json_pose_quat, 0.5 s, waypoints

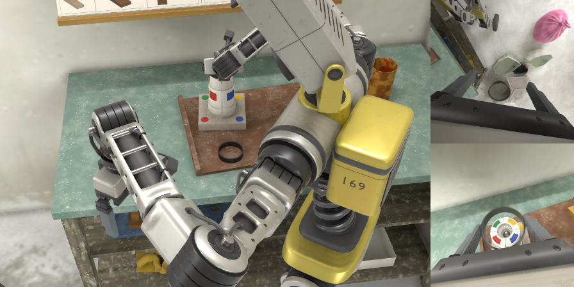R 484 -380 213, 45 -66 -60, -83 -56 0, 88. L 270 343 433, 0 0 -100, 0 100 0, 110. Base. Camera -193 820 1216, 36 -62 -70, -87 -49 -2
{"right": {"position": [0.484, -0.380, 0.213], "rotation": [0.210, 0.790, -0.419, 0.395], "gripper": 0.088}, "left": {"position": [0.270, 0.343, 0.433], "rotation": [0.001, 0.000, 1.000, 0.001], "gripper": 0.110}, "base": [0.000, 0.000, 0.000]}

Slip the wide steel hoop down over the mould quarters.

{"right": {"position": [0.484, -0.379, 0.167], "rotation": [0.214, 0.789, -0.417, 0.397], "gripper": 0.079}, "base": [0.000, 0.000, 0.001]}
